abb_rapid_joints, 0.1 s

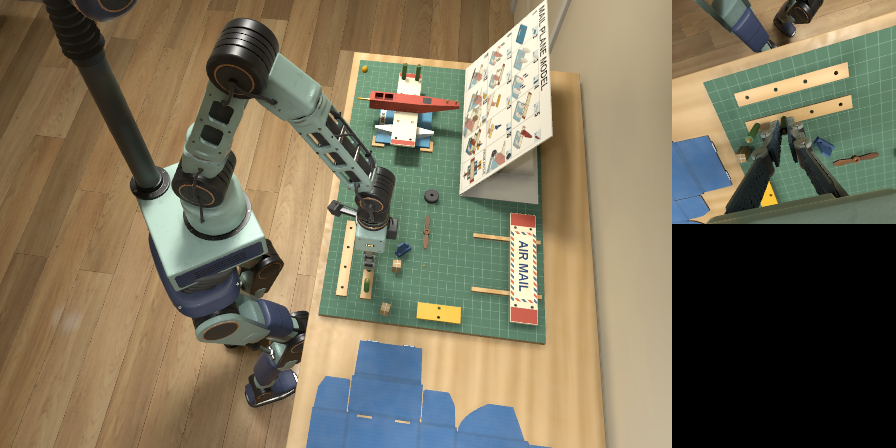R joints 37 16 -3 132 1 32 -6, 295 -221 933, 0 0 -100, 56 83 -1, 11. Torso joints 378. Base. Camera -35 -756 2176, 21 45 -87, 90 -44 -1
MoveAbsJ [37.1,15.6,-2.7,132.2,0.8,32.3,-6.3], vmax, fine, tool0;
g_MoveTo 11.0;
Set_torso [377.8];
Set_base [0.0,0.0,0.0];

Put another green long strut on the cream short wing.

MoveAbsJ [37.1,15.2,-2.8,132.1,0.8,32.7,-6.3], vmax, fine, tool0;
g_MoveTo 8.0;
Set_base [-0.2,-0.1,0.0];
